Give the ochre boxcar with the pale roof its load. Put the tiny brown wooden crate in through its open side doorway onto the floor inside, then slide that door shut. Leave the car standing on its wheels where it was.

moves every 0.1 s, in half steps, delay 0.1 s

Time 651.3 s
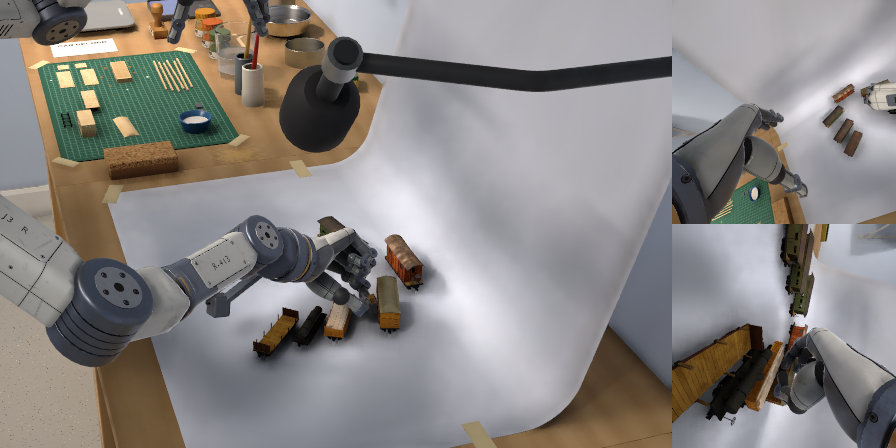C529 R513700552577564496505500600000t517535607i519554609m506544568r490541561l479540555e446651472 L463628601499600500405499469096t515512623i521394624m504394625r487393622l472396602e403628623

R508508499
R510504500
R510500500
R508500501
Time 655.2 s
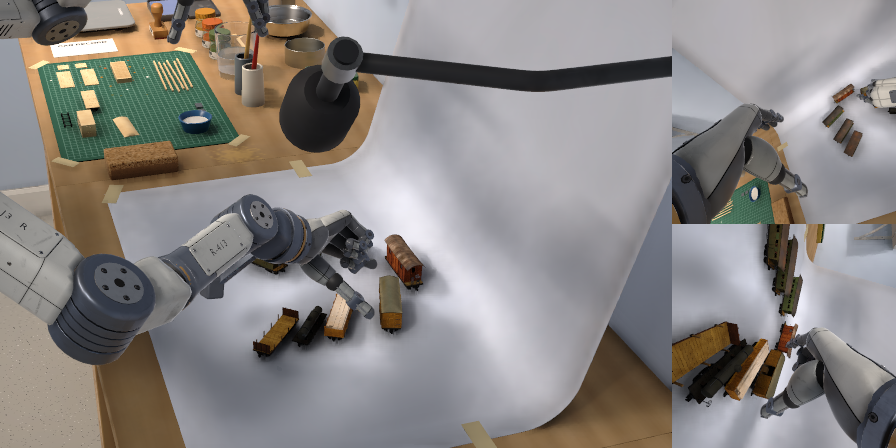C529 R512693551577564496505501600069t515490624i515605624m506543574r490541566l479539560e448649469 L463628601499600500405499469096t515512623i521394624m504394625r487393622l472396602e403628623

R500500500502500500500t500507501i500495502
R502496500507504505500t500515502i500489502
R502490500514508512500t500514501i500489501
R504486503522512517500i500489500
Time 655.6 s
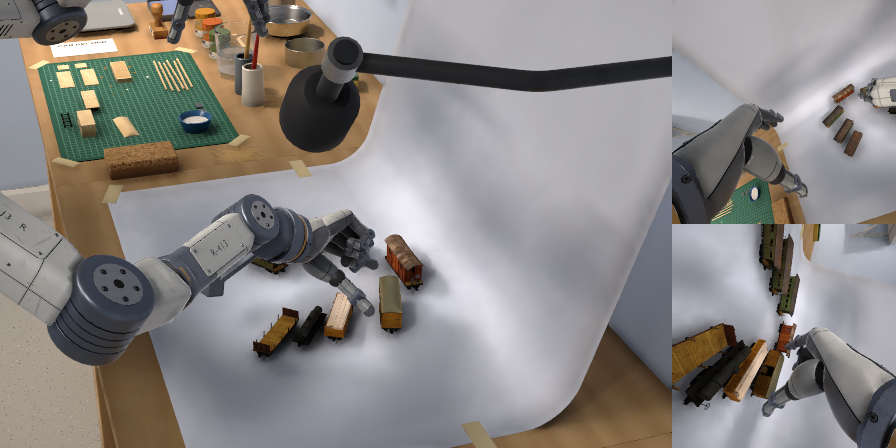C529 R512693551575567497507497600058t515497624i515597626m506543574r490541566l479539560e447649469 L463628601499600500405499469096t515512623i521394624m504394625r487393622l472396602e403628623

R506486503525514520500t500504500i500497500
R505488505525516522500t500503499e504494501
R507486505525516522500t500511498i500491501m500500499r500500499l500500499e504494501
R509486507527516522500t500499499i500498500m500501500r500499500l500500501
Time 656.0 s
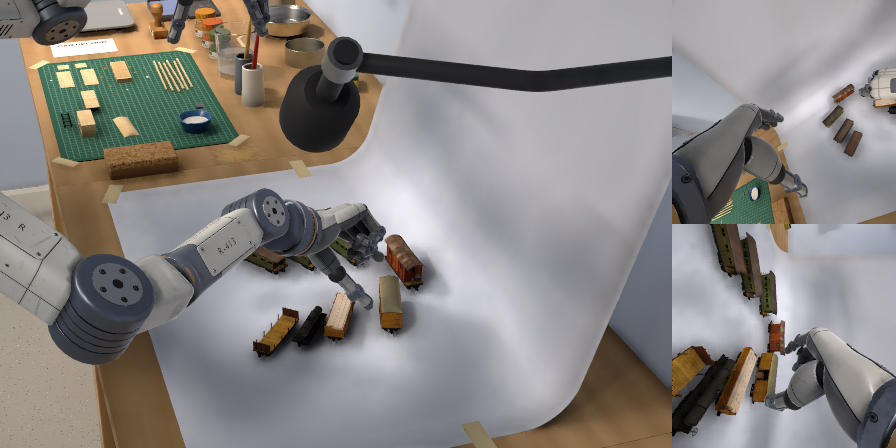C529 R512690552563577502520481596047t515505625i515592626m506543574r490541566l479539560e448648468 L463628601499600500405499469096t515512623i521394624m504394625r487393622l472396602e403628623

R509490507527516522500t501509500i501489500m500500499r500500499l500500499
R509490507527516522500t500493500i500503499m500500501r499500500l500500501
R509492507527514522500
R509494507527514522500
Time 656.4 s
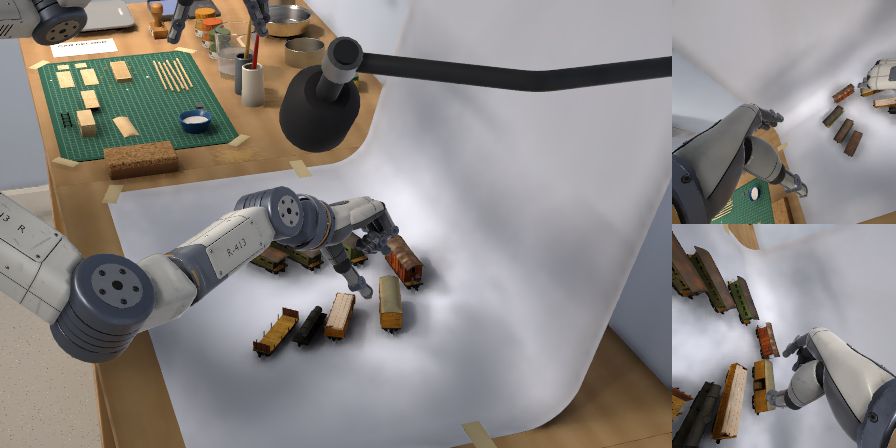C529 R514688554550586512535467588040t515509625i515585626m506544574r490540566l479539559e448649469 L463628601499600500405499469096t515512623i521394624m504394625r487393622l472396602e403628623

R509496507525516520500
R509500507525516522500i500501500
R509504507525514520500r501500500
R507506505522512515500
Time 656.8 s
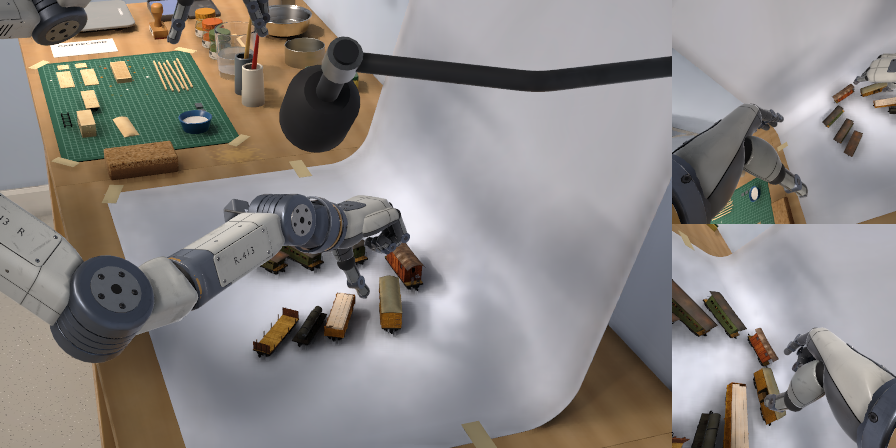C529 R516687556537589524551458575048t515504625i515589625m506544575r490540566l479539560e447650471 L463628601499600500405499469096t515512623i521394624m504394625r487393622l472396602e403628623

R502508500514508512500
hold
hold
hold
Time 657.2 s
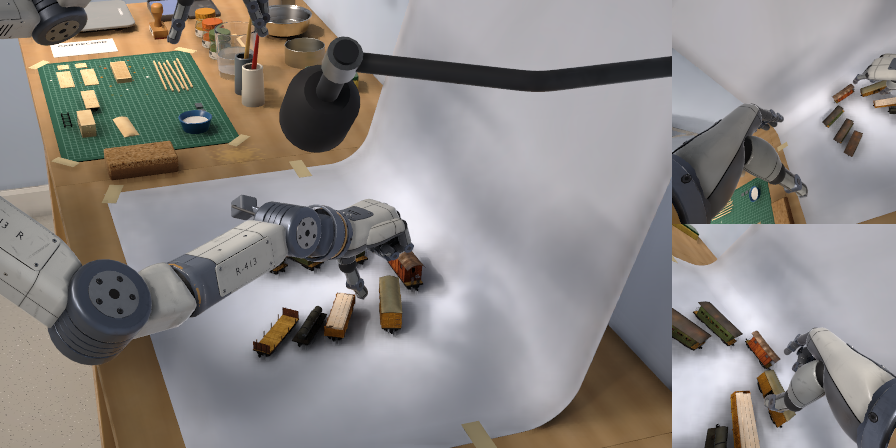C529 R516688557532590531558456569048t515503625i515589625m506544575r491540566l479539560e446651472 L463628601499600500405499469096t515512623i521394624m504394625r487393622l472396602e403628623

R506508503500502500500
R509518505500504500500
R509520505
R508518503
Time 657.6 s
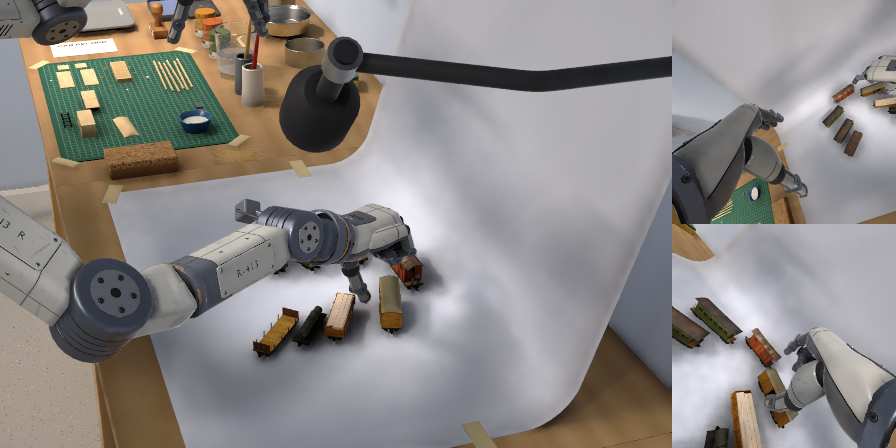C529 R517691557533590530559456568048t515503625i515589625m506544575r491540566l479539560e446652474 L463628601499600500405499469096t515512623i521394624m504394625r487393622l472396602e403628623

R510514502
R510508503
R508504503
R508502501
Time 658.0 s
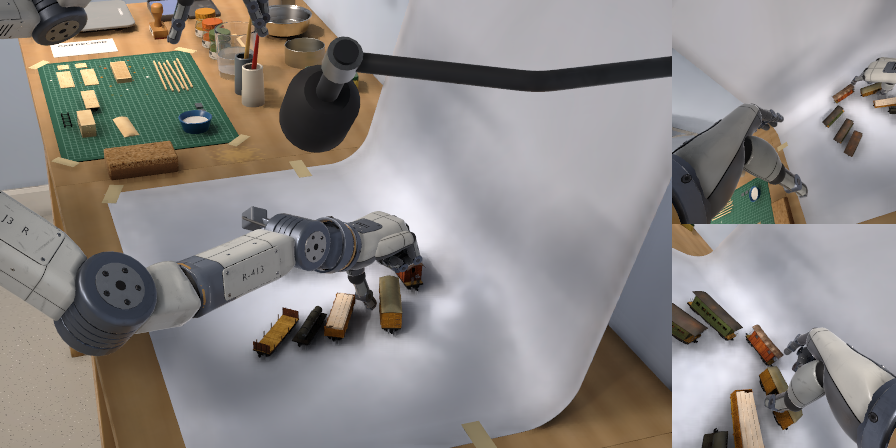C529 R519694558533590530559456568048t515503625i515589625m506544575r491540566l479539560e447652476 L463628601499600500405499469096t515512623i521394624m504394625r487393622l472396602e403628623

R508502499
R508502501
hold
R500500500
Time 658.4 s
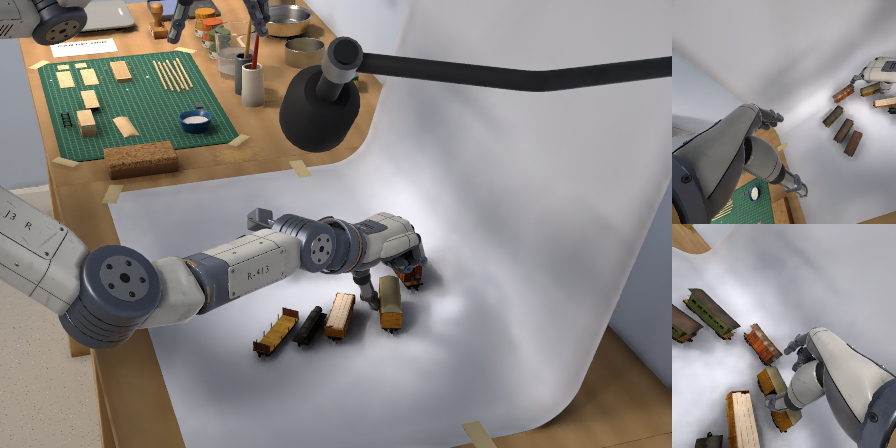C529 R521694558533590530559456568048t515503625i515589625m506544575r491540566l479539560e448651477 L463628601499600500405499469096t515512623i521394624m504394625r487393622l472396602e403628623

R492498499
R486496496
R485490492
R488486488t500504500i500494500
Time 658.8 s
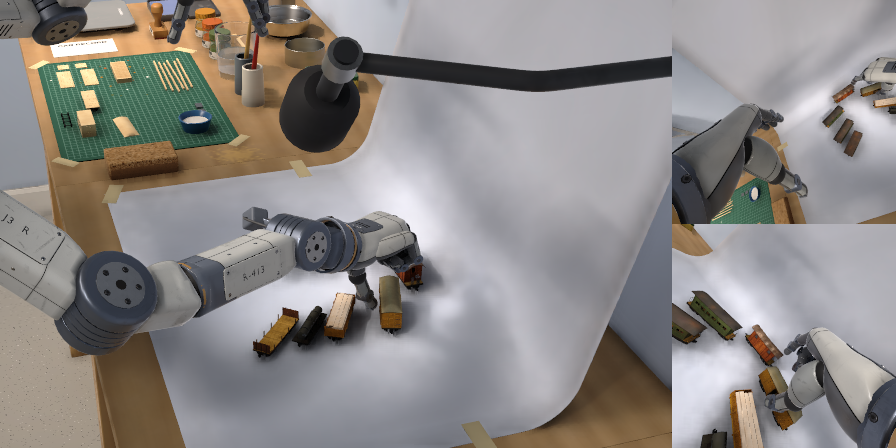C529 R519693557533590530559456568048t515503625i515589625m506544575r491540566l479539560e447652476 L463628601499600500405499469096t515512623i521394624m504394625r487393622l472396602e403628623

R490486484498494500500t500510500i500488500
R491492478495488503500t500510500
R492498471493482505500t500509500i500495500
R491504464493480505500t500501500i500496500m500500499l500500499
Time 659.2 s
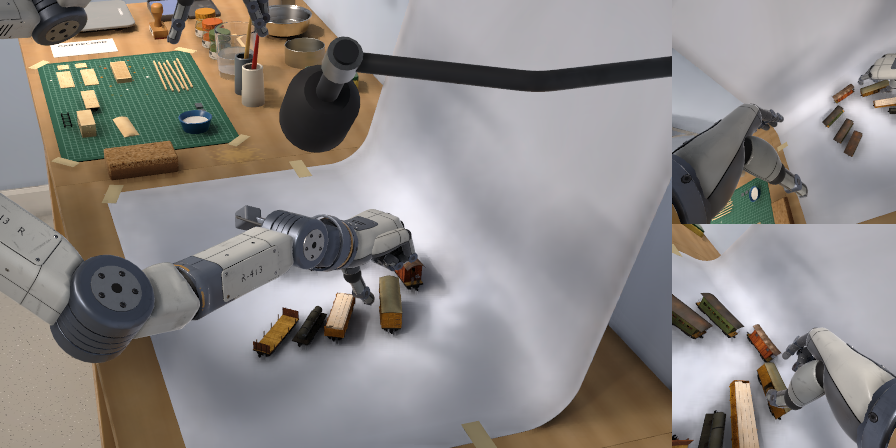C529 R516691553530591530555458572034t515512625i515579625m506544575r491540566l479539560e447650471 L463628601499600500405499469096t515512623i521394624m504394625r487393622l472396602e403628623

R493504469493484505500t501514498i502483497m500500497r500500498l500500498
R493504481495488503500t500499500i500499500m500500499r499500500l500500499e506478485
R495502491t501515498i501488498m500500499r500500499l500500499
Rt499496500i499509501m500500502r500500501l500500501
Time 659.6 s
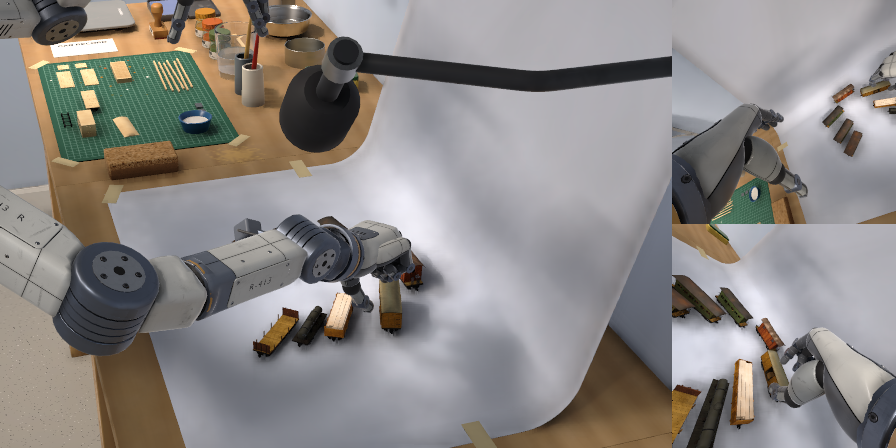C529 R515692548524593529548463580023t516519624i516570625m506543573r490540565l478539559e450643465 L463628601499600500405499469096t515512623i521394624m504394625r487393622l472396602e403628623

Rr500500501
Ri499509501
hold
R500502500
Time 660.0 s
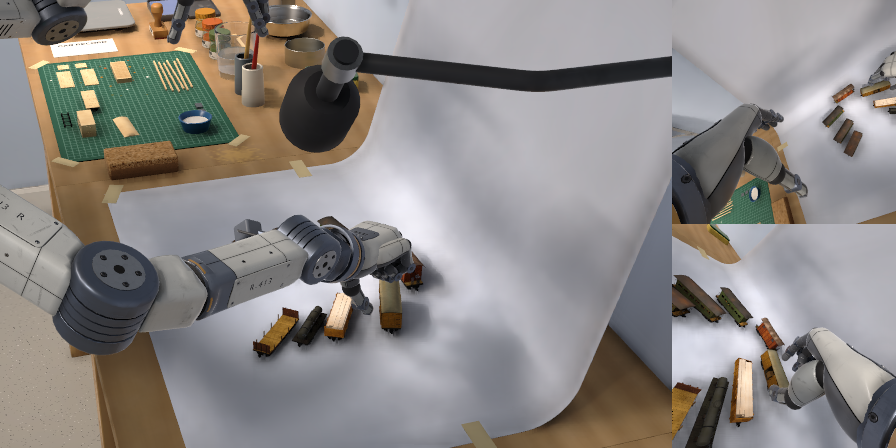C529 R515692548524593529548463580028t515517624i515577625m506543574r490540566l478539560e450643465 L463628601499600500405499469096t515512623i521394624m504394625r487393622l472396602e403628623

R502506500500496502500
R504510501500492502500
R504508503502492500500
R502508500502494500500
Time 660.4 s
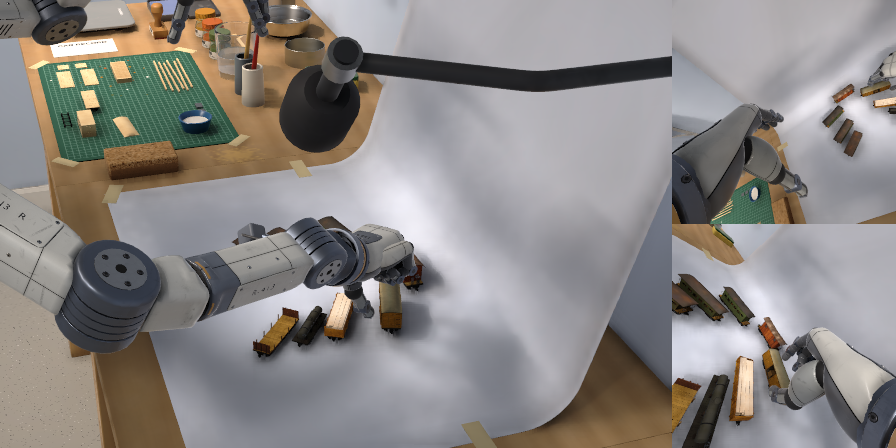C529 R515693548522593530545463581028t515517624i515577625m506543574r490540566l478539560e450643466 L463628601499600500405499469096t515512623i521394624m504394625r487393622l472396602e403628623

R500506500
R502504500e504496501
R502504500e504494501
R502504500e500498500
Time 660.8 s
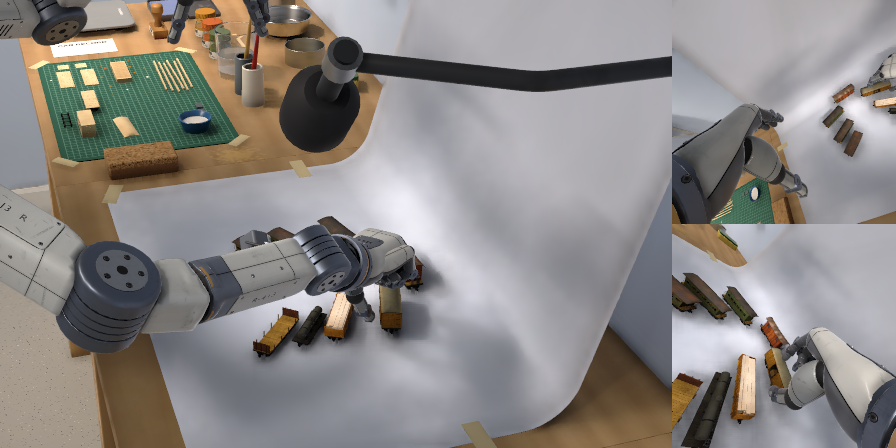C529 R515695548522593531543462582028t515517624i515577625m506543574r490540566l478539560e450644467 L463628601499600500405499469096t515512623i521394624m504394625r487393622l472396602e403628623

R498506500e498502502
R498506500e498504502
R500506500i500499500
R500500500i500498500
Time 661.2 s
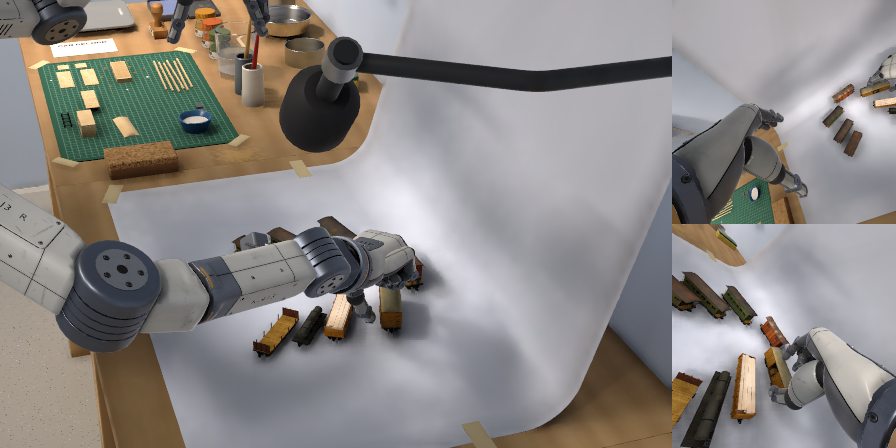C529 R515695548522592531544462582029t515517624i515578625m506543574r490540566l478539560e450644467 L463628601499600500405499469096t515512623i521394624m504394625r487393622l472396602e403628623

hold
hold
hold
Ri501498500
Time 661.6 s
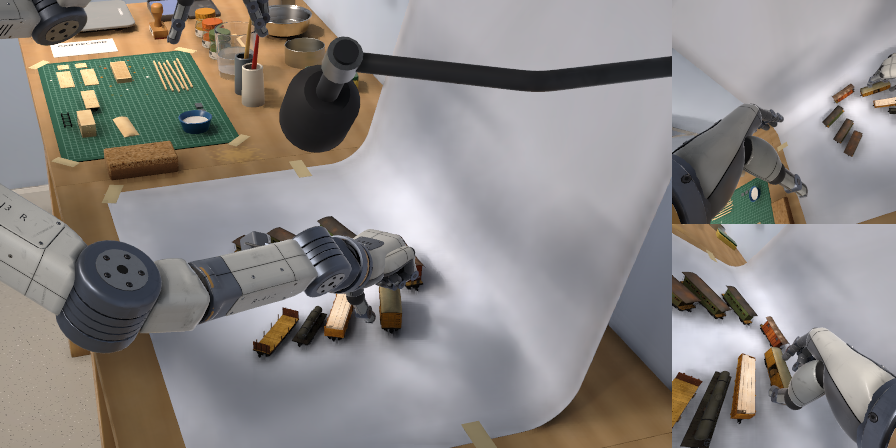C529 R515695548522593531544462582029t515516624i515577625m506543574r490540566l478539560e450644467 L463628601499600500405499469096t515512623i521394624m504394625r487393622l472396602e403628623

hold
hold
Ri500498500
hold
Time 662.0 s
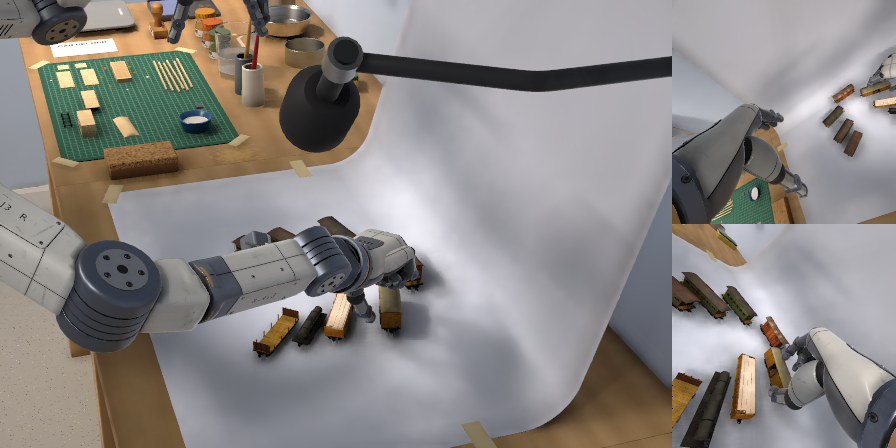C529 R515695548522593531544462582029t515516624i515577625m506543574r490540566l478539560e450644467 L463628601499600500405499469096t515512623i521394624m504394625r487393622l472396602e403628623

Ri500498500
R500502498498498500500t500502500i500497500
R502506498498492500500t501507499i501493499m500500498r500500498l501500498
R504506499500488498500t501510499i501490499m500500497r500500497
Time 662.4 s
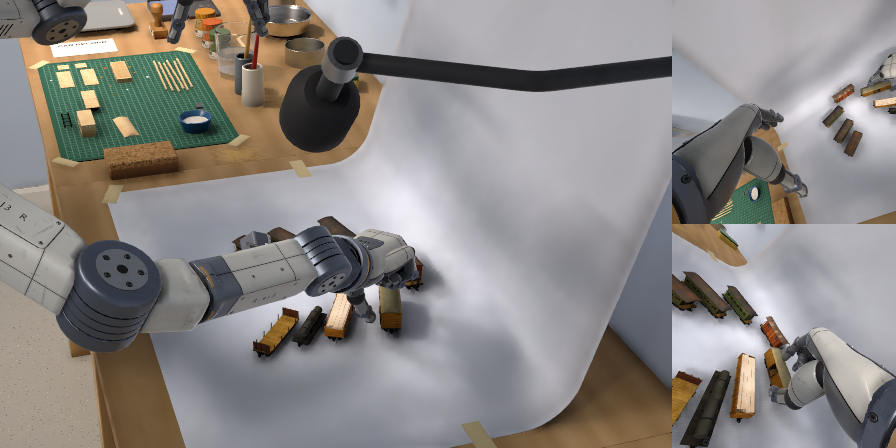C529 R515695548522593531542463583028t515517624i515577625m506543574r490540566l478539560e450644467 L463628601499600500405499469096t515512623i521394624m504394625r487393622l472396602e403628623

R504506499502486498500t501511499i501488498m500500497l501501497
R502508500504490501500t500506500i501491499m500500497r500500497l501500497
R498510502504498501500t499495501i500502501m500500502r500500502l500500502
R498510502504504499500t499497501i500500501
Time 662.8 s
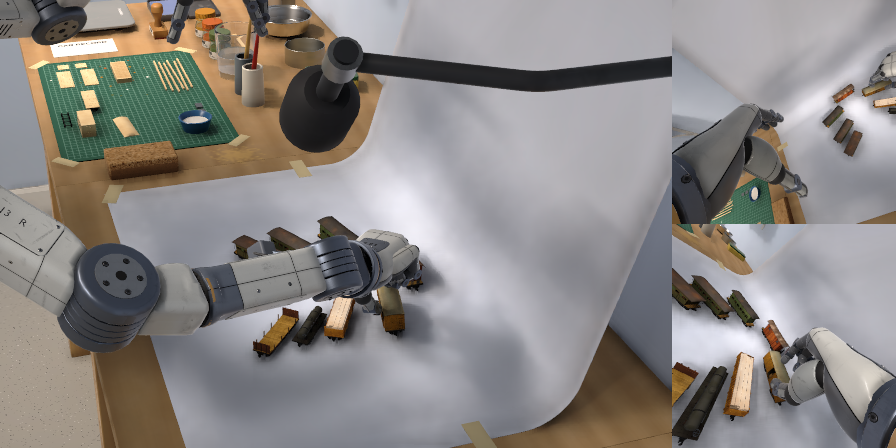C529 R516694548520591536536459584014t516527623i515570624m506543571r490540562l479539556e449646470 L463628601499600500405499469096t515512623i521394624m504394625r487393622l472396602e403628623

R498508502505508497500t500502500i501495500m500500501r500500502l500500502
R499506504507510497500t500506499i501491498m500500497r500501498l500500498
R499506504507510497500r500500497
R499508504507512495500m500500497r500500497
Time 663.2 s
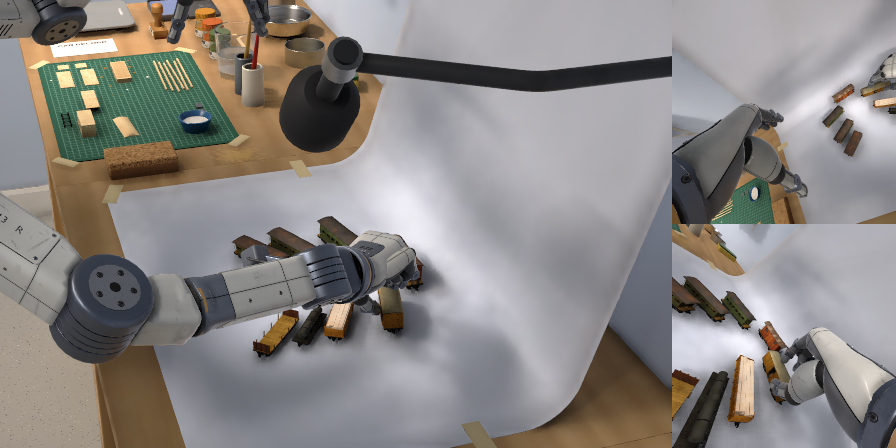C529 R516695549525589539539454580014t516528623i515570625m506543571r490541564l479539558e448648469 L463628601499600500405499469096t515512623i521394624m504394625r487393622l472396602e403628623

R497508504509514495500m500500497r500500497l501501498
R497508504509514495500
R497508504509516493500r500501498l500501498
R497502508511516492500e510480489
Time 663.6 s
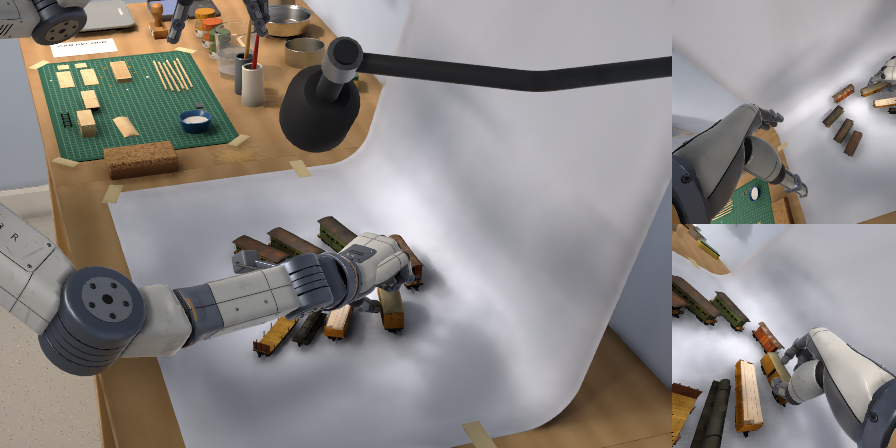C529 R516695550532585542545447572012t516529623i515568624m507543568r490541561l479540555e446650467 L463628601499600500405499469096t515512623i521394624m504394625r487393622l472396602e403628623

R497502508511518492500
R502502500507518493500i500498500
R502502498505512497500t500502500i500497500m500501500 L500500500
hold
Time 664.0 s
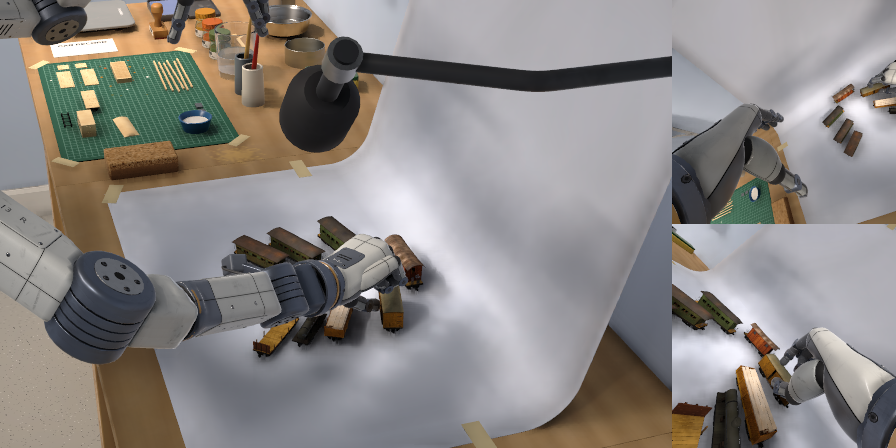C529 R516696551542580543551440562010t516529623i516566624m507543567r490541560l478540554e448645465 L463628601499600500405499469096t515512623i521394624m504394625r487393622l472396602e403628623

R500500500500500500500t500502500i500497500
hold
Rm500500499r500501499
Rt499499500i500499500
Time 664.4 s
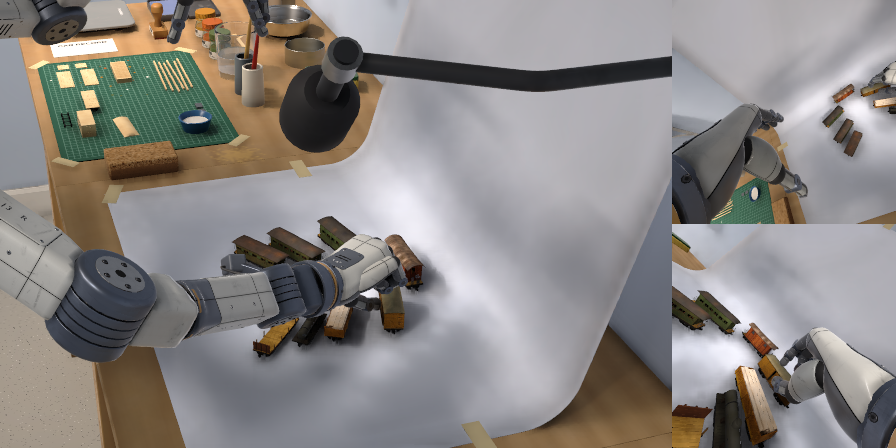C529 R516696551542580543551440562008t516531623i515565624m507544567r490541560l478540554e449645465 L463628601499600500405499469096t515512623i521394624m504394625r487393622l472396602e403628623

R499498504498500502500
R499496504493502507500t499498500i500501500m500500502r500499502l501500501
R497494504486506510500t500496501i500502501m500501504r499500503l501499504
R498490500486508510500t500494501i500504501m500501505r500499506l500499504
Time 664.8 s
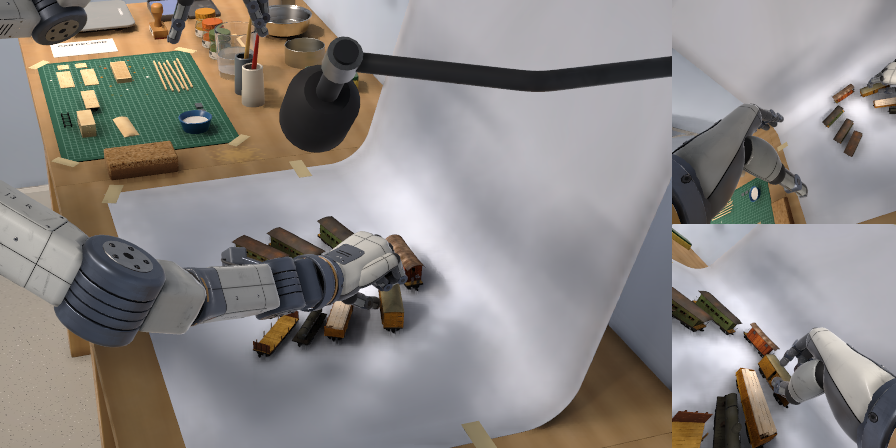C529 R515695551540583540554444563010t515530623i515565624m507544567r490541560l479540555e451641465 L463628601499600500405499469096t515512623i521394624m504394625r487393622l472396602e403628623

R498484498491508507500r500499505l500499504
R496478497495506505500t500494501i500505500
R490466497495496503500m499500502e512450498
R488456498495488503500t500491500i499509500e509444491
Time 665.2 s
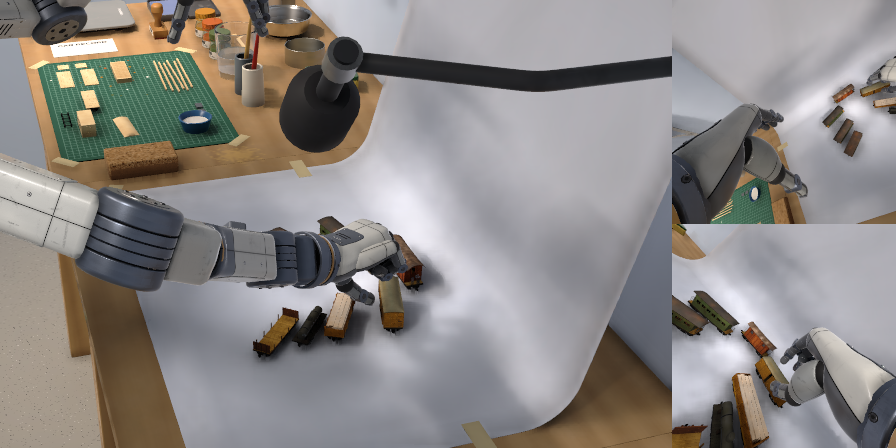C529 R514692550537587532559451564019t515523624i515570625m507545571r490540566l479539559e456628468 L463628601499600500405499469096t515512623i521394624m504394625r487393622l472396602e403628623

R487452504t500481500i499519500e505448491
R484452510t500482500m500499501e506450501
R475444518i500512500e507434509
R464440525m500499501e504412527
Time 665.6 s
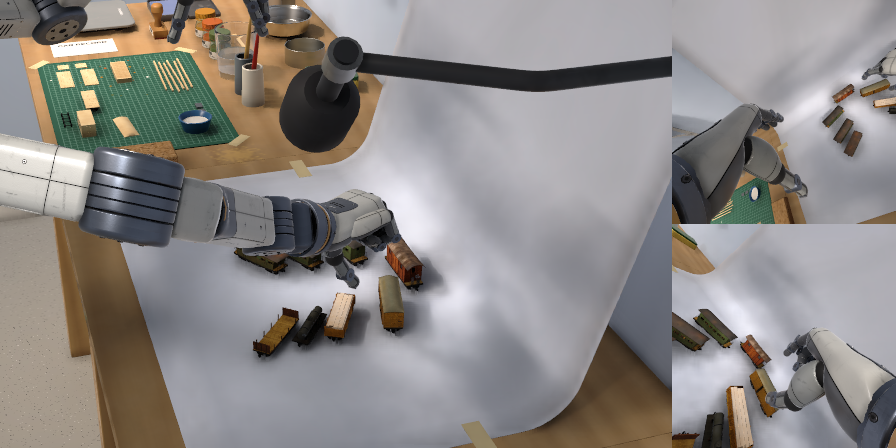C529 R511681551535588533556453568046t515506625i514589626m506544573r490540566l479539559e457617466 L463628601499600500405499469096t515512623i521394624m504394625r487393622l472396602e403628623

R457442528e499396546
R460450524502500500500e492398553
R469460520e489422549
R480478511500498500500e489454531
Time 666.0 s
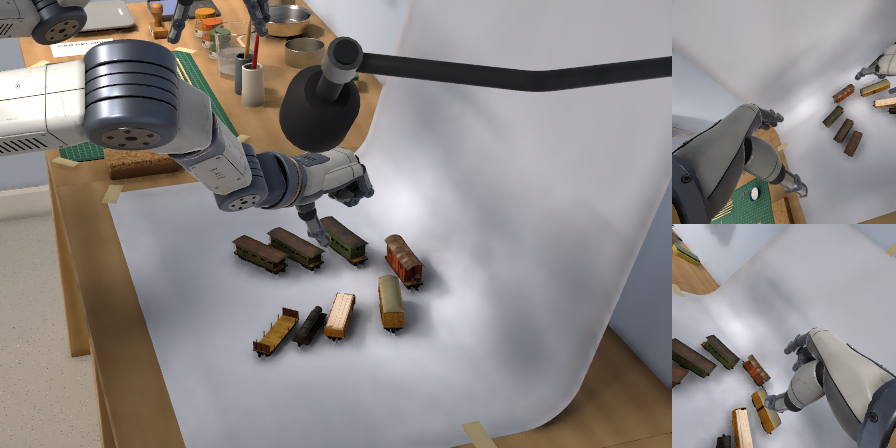C529 R502670557535588533557452567049t515503625i515591626m506544574r490540566l479539559e457597474 L463628601499600500405499469096t515512623i521394624m504394625r487393622l472396602e403628623

hold
hold
hold
hold
R509510497t500508500i500492500
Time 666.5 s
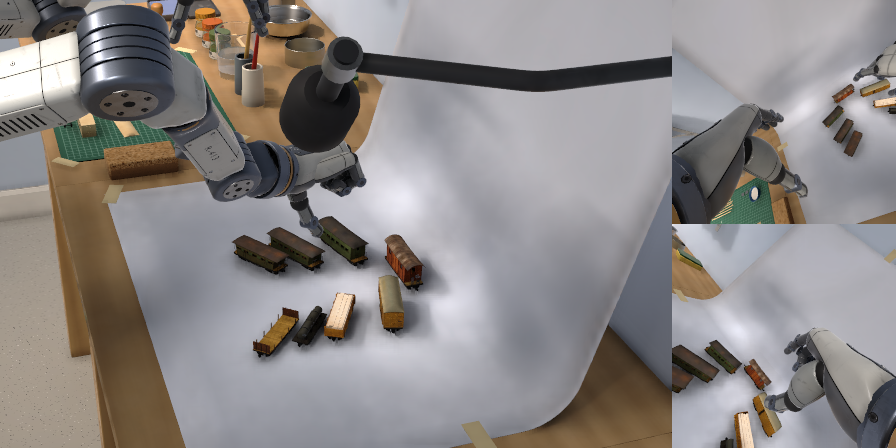C529 R501668557535588533556452568049t515503625i515591626m506544574r490540566l479539559e456591478 L463628601499600500405499469096t515512623i521394624m504394625r487393622l472396602e403628623

R518522491498500500500t500511500i500490500
R524532486t500510500i500490500
R529538484t500510500i500489500
R531542484500498502500t500509500i500490500
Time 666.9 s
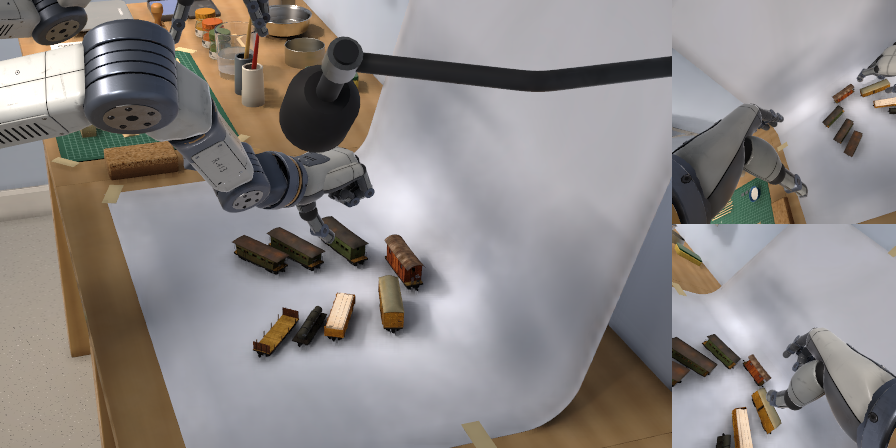C529 R504672556535588533556453568036t515512625i515582626m506544574r490540566l479539559e457595477 L463628601499600500405499469096t515512623i521394624m504394625r487393622l472396602e403628623

R531542484t500508500i500495500
R529544484498498502500t500502500i500496500
R526544486t500499500i500497500
R524546488t501504499i501492499
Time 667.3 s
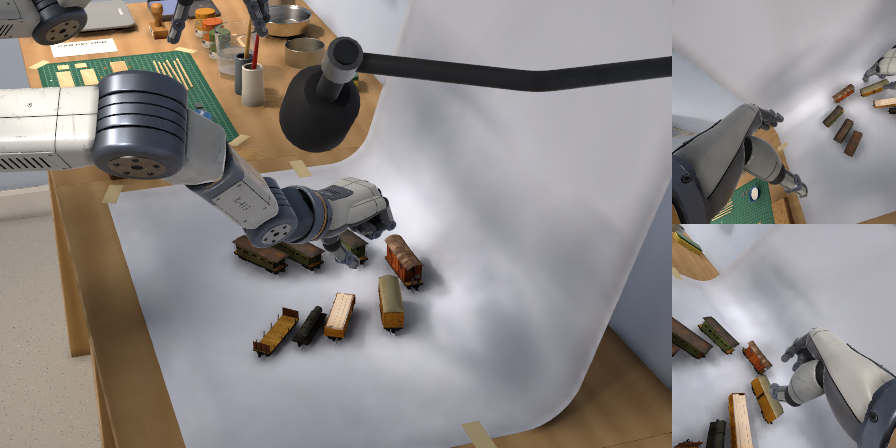C529 R510681552533589533556454569023t515520625i515574626m506544574r490540566l479539559e459605475 L463628601499600500405499469096t515512623i521394624m504394625r487393622l472396602e403628623

R520548487500498500500t500502500i500499500e498564486 Le500498500
R514538490e496554485
R509528493498500500500i499503500e497532495
R502512500e498512500
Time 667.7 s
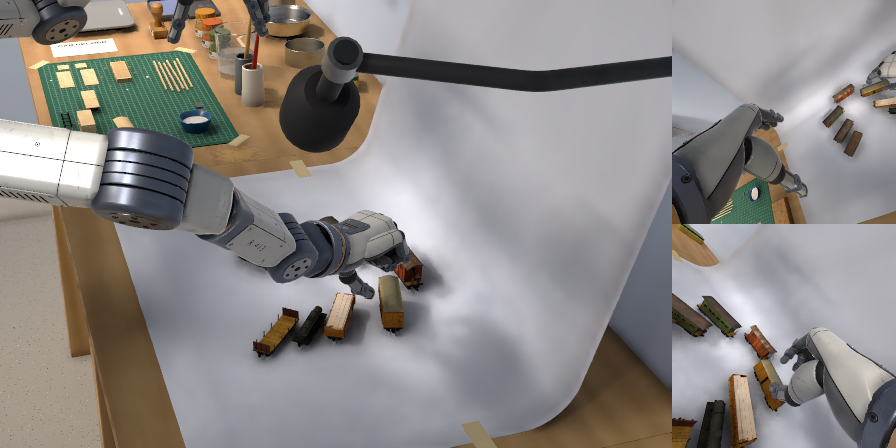C529 R515691550532589533555454570020t515522625i515571626m506544574r490540566l479539559e459617473 L463628601499600500405499469096t515512623i521394624m504394625r487393622l472396602e403628623

hold
hold
R500500500
hold
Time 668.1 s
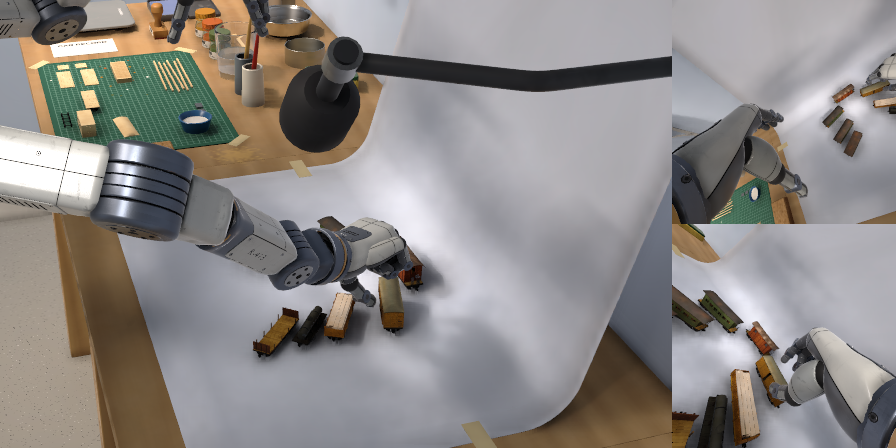C529 R515692550532589532555455570021t515521625i515572625m506544574r490540566l479539559e459619473 L463628601499600500405499469096t515512623i521394624m504394625r487393622l472396602e403628623

R500506502500494502500
R498510500499490504500
R496512499499486504500
R501512496498488502500
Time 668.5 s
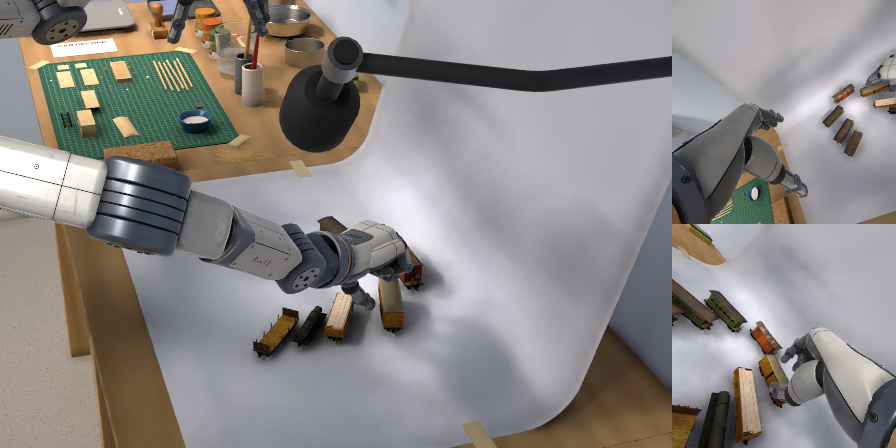C529 R514694550529590534552456573021t515521625i515572625m506544574r490540566l479539559e458622471 L463628601499600500405499469096t515512623i521394624m504394625r487393622l472396602e403628623

R506512487
R503508492
R500506498500500500500
R500506502
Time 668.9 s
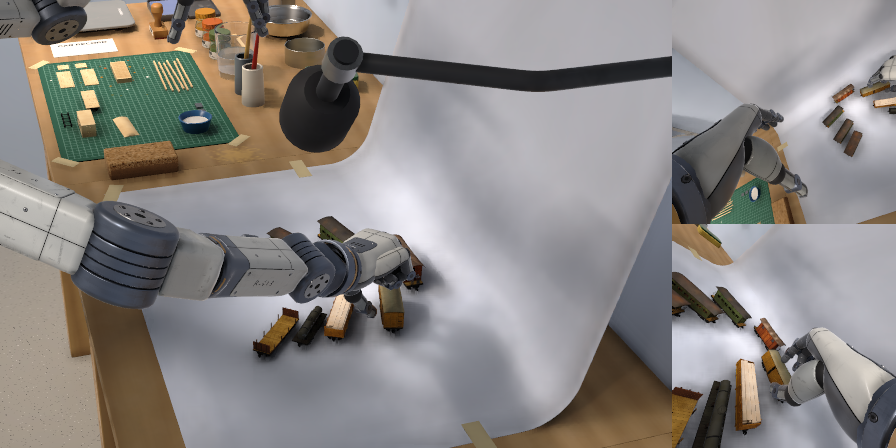C529 R515695549528590534549456576021t515521625i515572625m506544574r490540566l479539559e455632467 L463628601499600500405499469096t515512623i521394624m504394625r487393622l472396602e403628623

R500500500
hold
hold
R500500502
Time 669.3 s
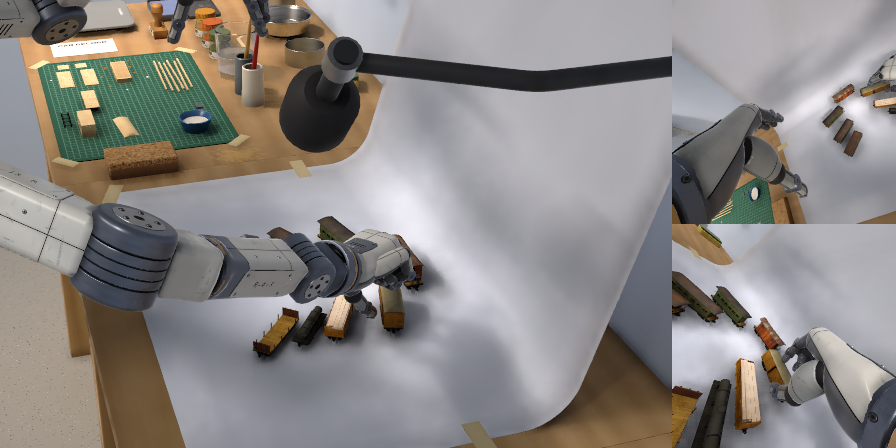C529 R515695549528590534549457576022t515521625i515573625m506544574r490540566l479539559e455633467 L463628601499600500405499469096t515512623i521394624m504394625r487393622l472396602e403628623

Ri500499500
hold
hold
R497498518500494500500t500502500i500498500
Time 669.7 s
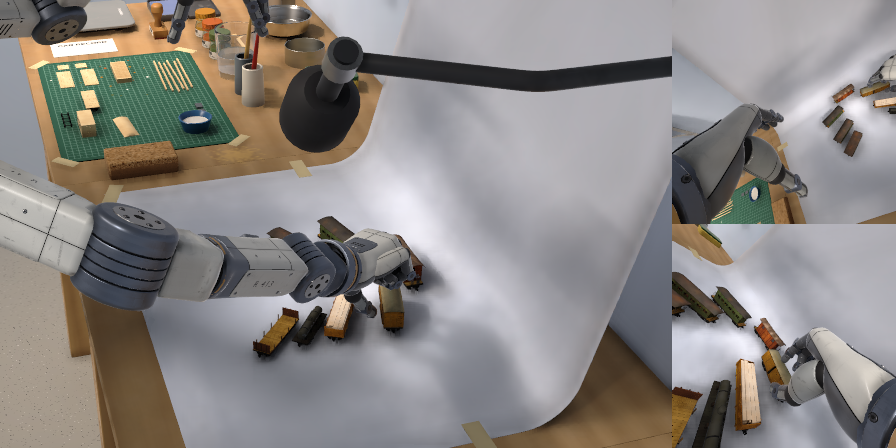C529 R515695549528590534549457576021t515522625i515573625m506544574r490540566l479539559e455633467 L463628601499600500405499469096t515512623i521394624m504394625r487393622l472396602e403628623

R497500520498490500500t500501500e480558509
R505510497498492502500t500502500i500497500e469568503
R509512483502492500500t500505499i500495499e469562505
R504512488506488499500t500509498i501490498m500500497r500500497l500500498e474550512
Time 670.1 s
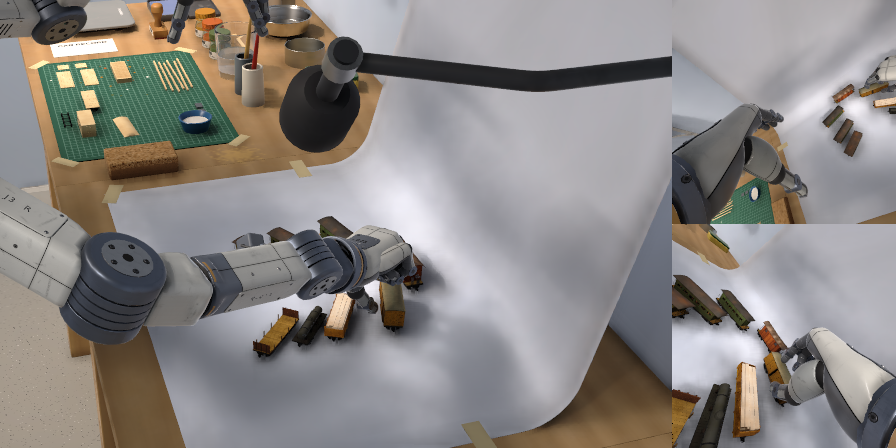C529 R516695551526590535544457578020t515523625i515573626m506544574r490540566l479539559e451642468 L463628601499600500405499469096t515512623i521394624m504394625r487393622l472396602e403628623

R500512498509492495500t501511497i502487497l501500497e480536509
R500512502509502495500t500507498i501490498m500500497e484524502
R498514502509510495500t500505499i501491498m500500497r500500497l501501497
R495514503509514495500t500504499i501492498m500500497
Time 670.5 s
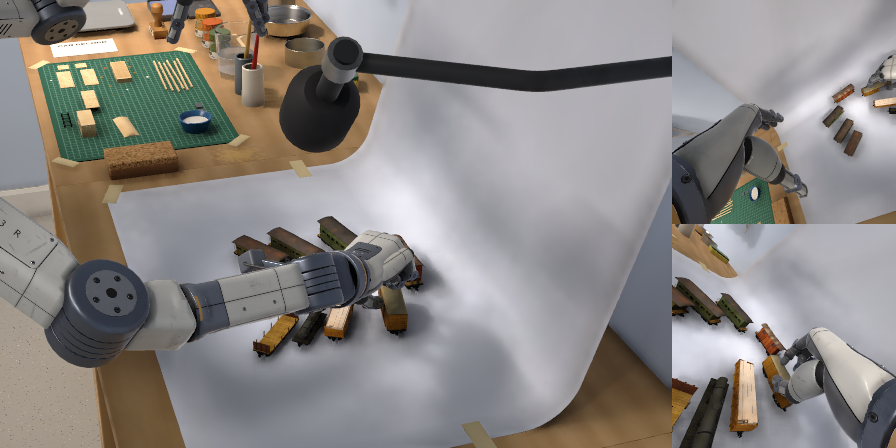C529 R517695550529586542541449576007t516533622i515566624m506543571r490540563l479539557e446650469 L463628601499600500405499469096t515512623i521394624m504394625r487393622l472396602e403628623

R497514504509518495500m500500497r500500497l500500498
R497512504509520493500i501492499m500500497r500500497l500500498
R498512502505514497500t500500501i501495500m500500497l500500498
R498510500502506500500t499497501i500497500r499501498
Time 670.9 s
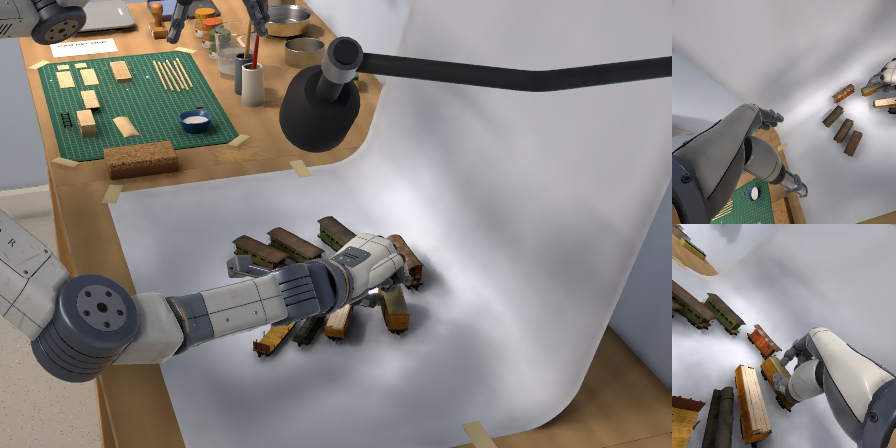C529 R516695551539581545547441566003t516536622i516565624m506544567r491540559l479540554e444653467 L463628601499600500405499469096t515512623i521394624m504394625r487393622l472396602e403628623

Rt499500501i500495499m500501499l500501499
R498510502t499500500i500495499m500501500r499502500l500501500
Rm500500501r500501501
Rl500500501
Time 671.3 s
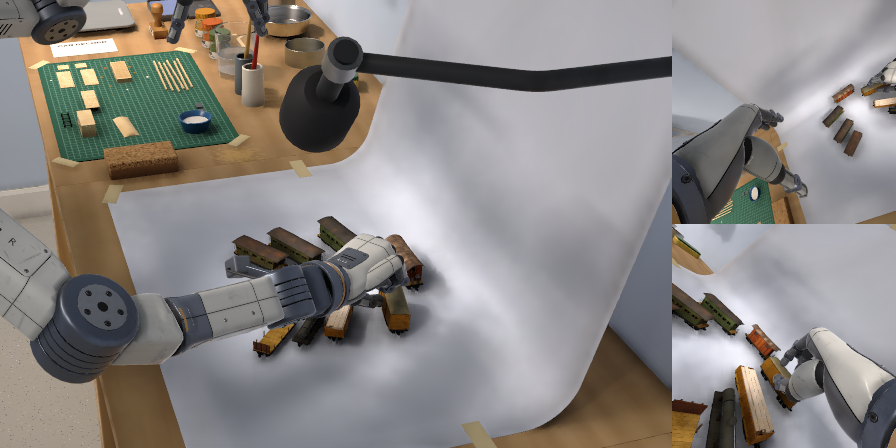C529 R516695551539580545548440565005t515535623i515565625m506544565r490541558l478541553e444653467 L463628601499600500405499469096t515512623i521394624m504394625r487393622l472396602e403628623

Rm500500502
R500500500500500500500
hold
hold
